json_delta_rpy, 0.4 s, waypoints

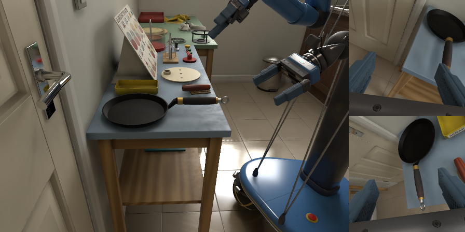R 463 -189 254, 81 15 -57, -27 -77 -58, 94. L 437 74 138, 85 -15 -50, -10 -99 13, 94. Base. Camera 911 543 418, -33 -79 -52, -93 38 1

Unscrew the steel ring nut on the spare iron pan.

{"right": {"position": {"x": 0.5, "y": 0.3, "z": -0.4}, "rotation": {"roll": -0.1, "pitch": 0.1, "yaw": 0.0}}, "left": {"position": {"x": -19.1, "y": -119.2, "z": 3.5}, "rotation": {"roll": 5.4, "pitch": -21.1, "yaw": -13.3}}, "base": {"forward": 0.0, "left": -0.2, "turn_left": 0.0}}
